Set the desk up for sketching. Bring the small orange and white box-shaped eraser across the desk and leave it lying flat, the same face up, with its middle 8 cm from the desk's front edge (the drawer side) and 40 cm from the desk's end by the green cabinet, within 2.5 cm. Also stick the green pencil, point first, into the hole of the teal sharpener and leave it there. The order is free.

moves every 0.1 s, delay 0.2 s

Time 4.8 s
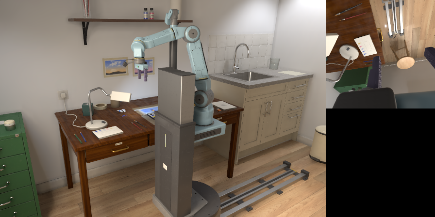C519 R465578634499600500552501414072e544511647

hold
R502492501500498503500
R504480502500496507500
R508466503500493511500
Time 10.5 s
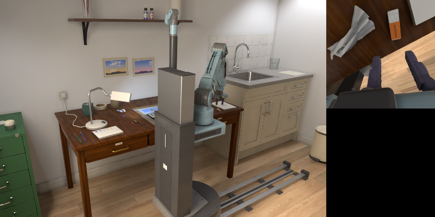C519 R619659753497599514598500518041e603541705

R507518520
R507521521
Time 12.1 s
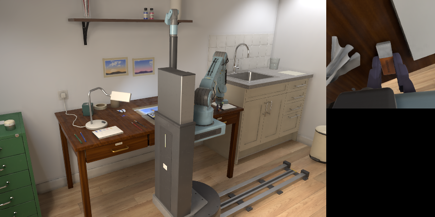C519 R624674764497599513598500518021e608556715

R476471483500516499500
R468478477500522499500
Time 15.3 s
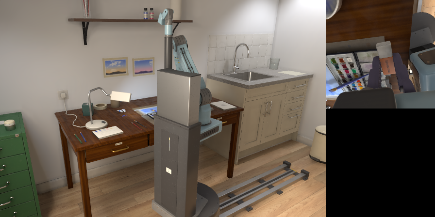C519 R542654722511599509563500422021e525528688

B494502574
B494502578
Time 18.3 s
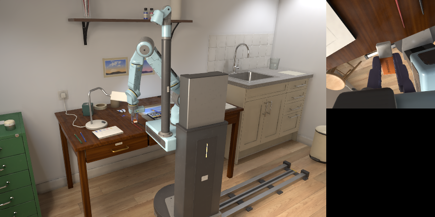C519 R450654645495599513595500532021e476528617

R488518513
R482526520
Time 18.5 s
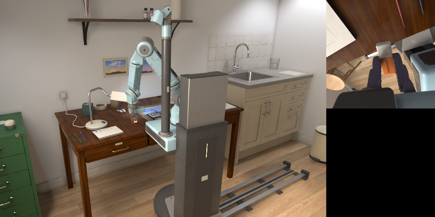C519 R449655646495599513595500532021e473529619

R479530521
R483532517
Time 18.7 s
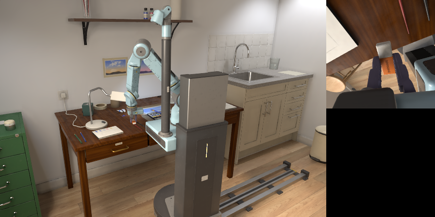C519 R445661650496599513595500532021e467534625

R489532511
R495526506
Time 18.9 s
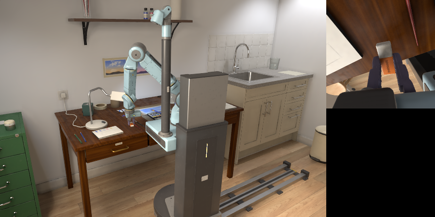C519 R441668654496599513595500532021e460540631

R499518502500500500513
R500509500
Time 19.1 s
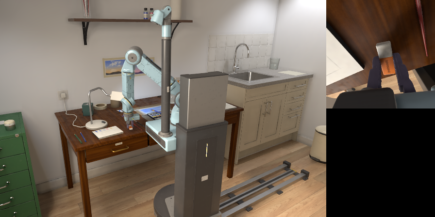C519 R440674656496599513595500532021e455545636

hold
hold
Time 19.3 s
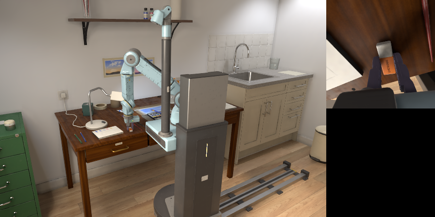C519 R440676656496599513595500532025e454546637

hold
hold
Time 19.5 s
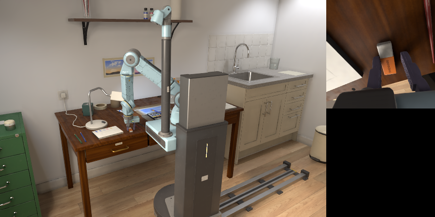C519 R440676656496599513595500532034e454546638

R498494499
R496487498
R496478497
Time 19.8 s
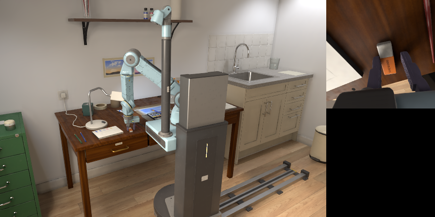C519 R440676656496599513595500532034e454546637

R494472496
R485475486499498500500
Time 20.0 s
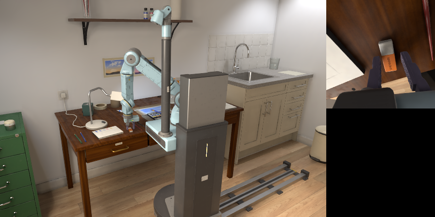C519 R439674655496599513595500532034e455545635

R474482474498496499497
R467490468498495499500
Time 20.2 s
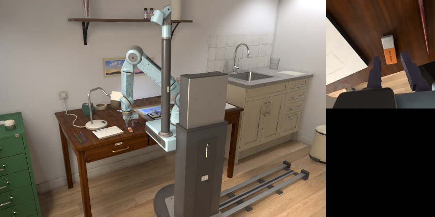C519 R438668654496599513595500532034e459541629

R464494467498495499496
R462495468498495499500
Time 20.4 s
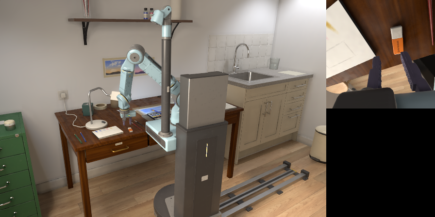C519 R432663649496599511594500535033e461540620

R460495467497495499500
R460496469497495499500
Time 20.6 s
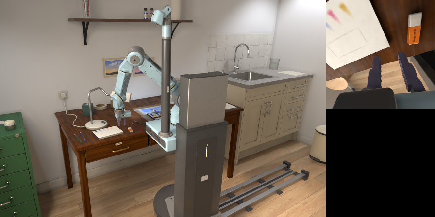C519 R423662640496599509592500539029e461543610

R459496472497495499497
R458496473498494499500
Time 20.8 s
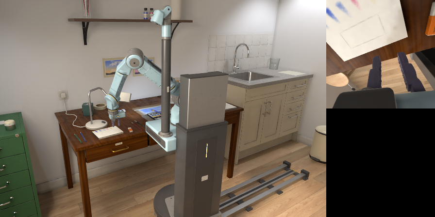C519 R416661634497600508591500542029e460545608

R457496473498494499500
R456497475497495499500
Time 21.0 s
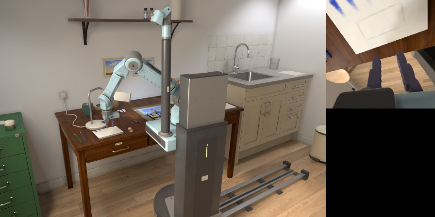C519 R405659627498600505589500546026e457550604

R457497478497495499500
R461497482497495499500
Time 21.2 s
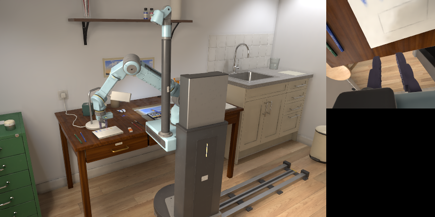C519 R398659622498600504587499549026e456553603

R468498486498496499500e487522500
R481499492
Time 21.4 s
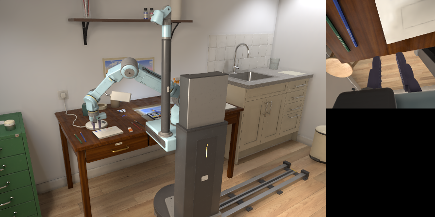C519 R389658617499600502585499553026e452558603

hold
R500500500499500501500
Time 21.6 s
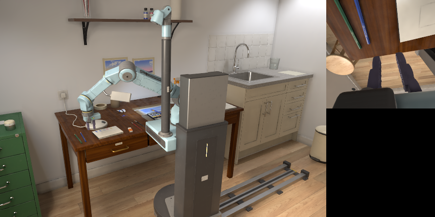C519 R380657614501600501583499556026e448564603

hold
hold
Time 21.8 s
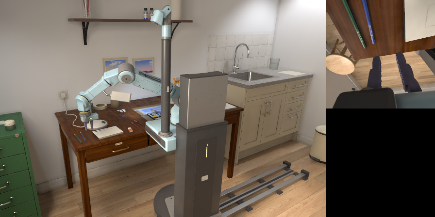C519 R380657613501600501583499556026e448564603

R492505502
R482510505500500500497
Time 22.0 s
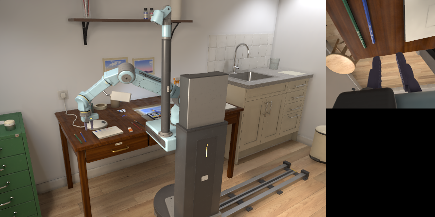C519 R380657613500600500583500556026e448564603

R474514507
R470516507500499500495
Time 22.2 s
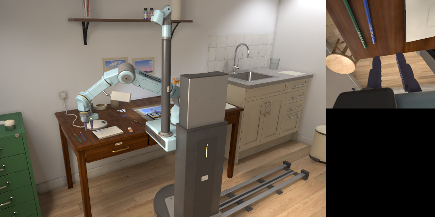C519 R378659614500600500583500556026e446568604

R467520507
R467522507
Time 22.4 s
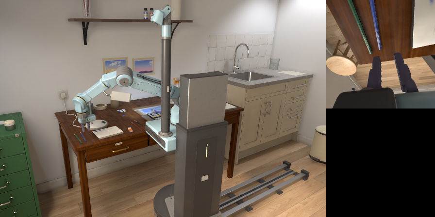C519 R372661615500600500583500556021e442575607

R477524505
R488525503
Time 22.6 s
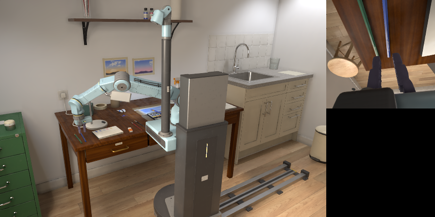C519 R364666617501600500582499557021e437586611

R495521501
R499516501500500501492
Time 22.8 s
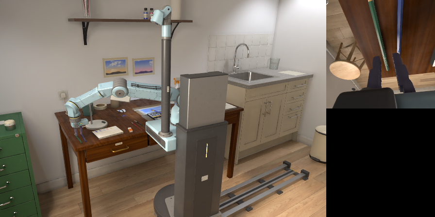C519 R361670618501600500583499556021e436590612

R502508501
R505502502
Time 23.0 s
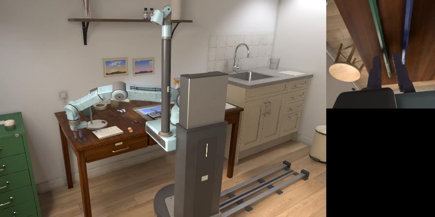C519 R359675618500600500583500557021e435595614

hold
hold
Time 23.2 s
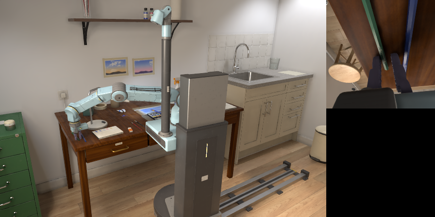C519 R360677619500600500583500557013e435594613

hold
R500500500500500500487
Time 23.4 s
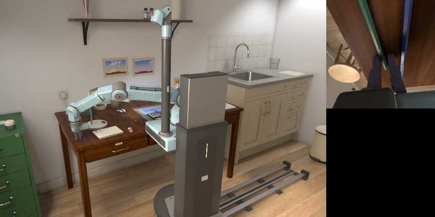C519 R361677619500600500583500556013e435594613

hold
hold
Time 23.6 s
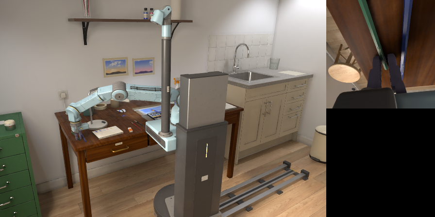C519 R361677619500600500583500556013e435594613

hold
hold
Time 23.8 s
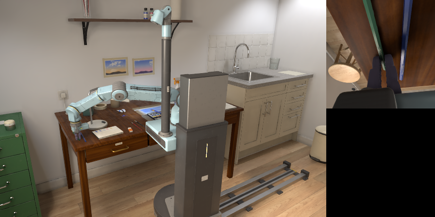C519 R361677619500600500583500556007e435593613

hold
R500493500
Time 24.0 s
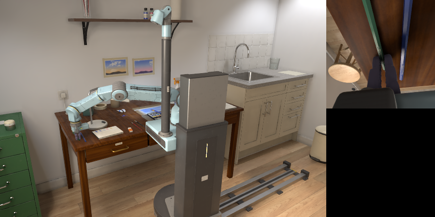C519 R361677619500600500583500556007e435593613

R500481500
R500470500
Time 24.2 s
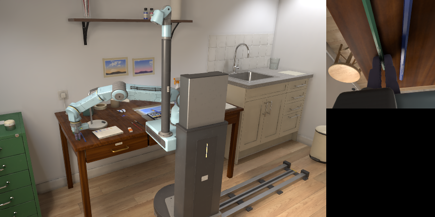C519 R361676619500600500583500556007e435593613

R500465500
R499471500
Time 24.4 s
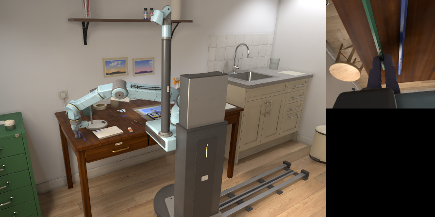C519 R361669619499600500583500556007e436588613

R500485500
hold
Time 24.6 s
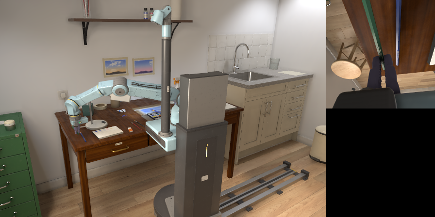C519 R361662619499600500583500556007e437584613

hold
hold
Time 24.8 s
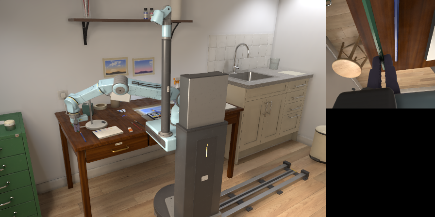C519 R361662619500600500583500556007e437584613

R490496507499504503500
R479492515498508507500
R472487521496510510500
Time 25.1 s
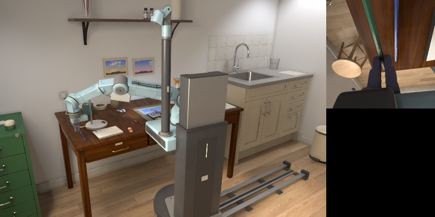C519 R360662619499600500583501556007e437584614

R467483525495513512500
R464477528494515514500
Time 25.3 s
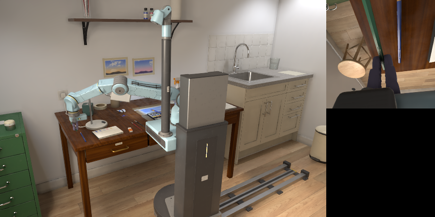C519 R355659623493600498586507550007e436586618

R463473529494516516500
R466469530493516516500
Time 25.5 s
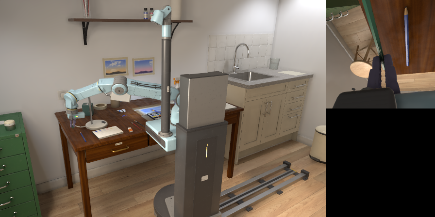C519 R350656627486599496589514543007e435587621

R468467531492516516500
R471465534491517516500
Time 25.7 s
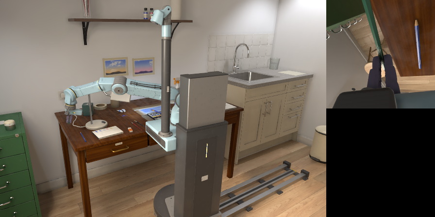C519 R340649635472596494591529528007e434587629

R475464533490516515500
R478462535489516515500
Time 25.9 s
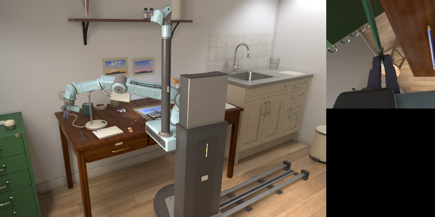C519 R333642642460591492590541515007e434587635

R482463538488515515500
R487464539486514515500
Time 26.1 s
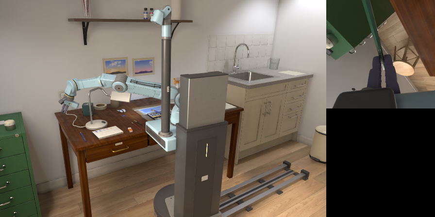C519 R328634649449586491586551501007e435585641

R491466541485514514500
R495467544484513513500
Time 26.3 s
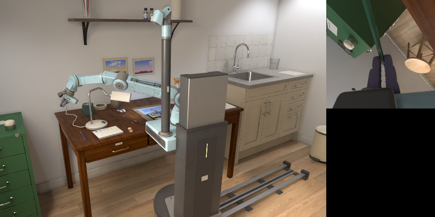C519 R325626658439579489579559487007e436582646

R498470545483512513500e510486527
R502473546482511513500
